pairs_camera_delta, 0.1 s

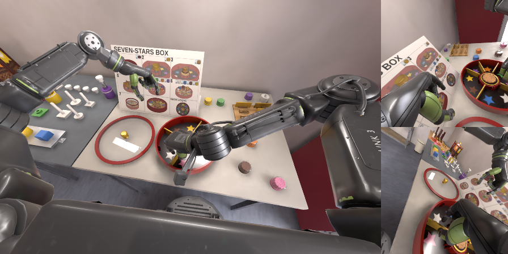R -52 101 475, -5 55 83, -82 -50 29, 6, tips 15 32 124, 16 63 125, 7 43 69, -10 39 62, -22 39 55. L -170 -133 525, 19 79 58, -84 44 -31, 33, tips 15 -14 124, 15 -80 125, 6 -43 74, -10 -40 66, -22 -39 60. Base. Camera 500, 0 -60 -80

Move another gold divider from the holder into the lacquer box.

R: position x=+28 y=-22 z=+0 rotation rx=-0.1 ry=+2.4 rz=+3.1 grip=+1 thumb thumb_x=+0 thumb_y=-1 thumb_z=+0 index index_x=+0 index_y=+1 index_z=+0 middle middle_x=+0 middle_y=+0 middle_z=+3 ring ring_x=+0 ring_y=-1 ring_z=+2 little little_x=+0 little_y=+0 little_z=+2 | L: position x=+0 y=+0 z=+0 rotation rx=+0.0 ry=-0.1 rz=+0.0 grip=+1 thumb thumb_x=+0 thumb_y=+0 thumb_z=+0 index index_x=+0 index_y=+0 index_z=+0 middle middle_x=+0 middle_y=+0 middle_z=-1 ring ring_x=+0 ring_y=+0 ring_z=-1 little little_x=+0 little_y=+0 little_z=+0 | base forward=+0 left=+0 turn_left=+0.0
